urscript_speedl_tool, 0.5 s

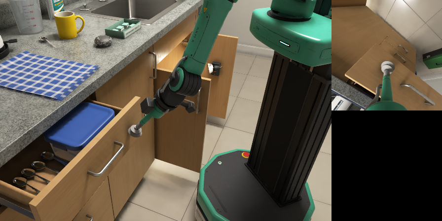R -98 584 707, -55 80 24, 21 41 -89, 40. Camera 1378, 1 58 82, 100 -1 0

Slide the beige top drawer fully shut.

speedl(in_tool([-0.136, -0.130, 0.144, 0.15, -0.16, -0.01]), a=5)
rq_move(0)
